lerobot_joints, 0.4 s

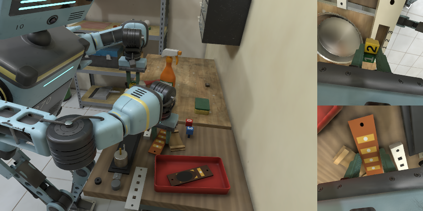R joints 118 12 -89 79 89 -84 -14, 556 2 24, 2 10 -99, -99 16 0, 43. L joints 132 52 -84 130 105 -97 -6, 380 203 127, 0 0 -100, -100 -9 0, 27. Torso joints 356. Base. Camera 655 -587 563, -16 82 -55, 97 22 4
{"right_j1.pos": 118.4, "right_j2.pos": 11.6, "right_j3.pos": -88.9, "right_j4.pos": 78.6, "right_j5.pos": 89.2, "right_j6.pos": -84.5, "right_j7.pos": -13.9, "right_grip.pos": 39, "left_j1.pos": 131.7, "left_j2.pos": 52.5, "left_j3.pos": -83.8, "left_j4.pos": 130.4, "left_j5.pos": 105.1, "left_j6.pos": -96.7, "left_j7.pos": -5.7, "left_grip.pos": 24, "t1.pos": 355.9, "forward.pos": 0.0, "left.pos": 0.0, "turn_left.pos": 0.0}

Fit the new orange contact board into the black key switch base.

{"right_j1.pos": 123.0, "right_j2.pos": 12.0, "right_j3.pos": -85.1, "right_j4.pos": 79.7, "right_j5.pos": 92.6, "right_j6.pos": -90.4, "right_j7.pos": -13.9, "right_grip.pos": 35, "left_j1.pos": 131.7, "left_j2.pos": 52.4, "left_j3.pos": -83.8, "left_j4.pos": 130.4, "left_j5.pos": 105.1, "left_j6.pos": -96.7, "left_j7.pos": -5.7, "left_grip.pos": 19, "t1.pos": 356.0, "forward.pos": 0.1, "left.pos": 0.0, "turn_left.pos": 0.0}
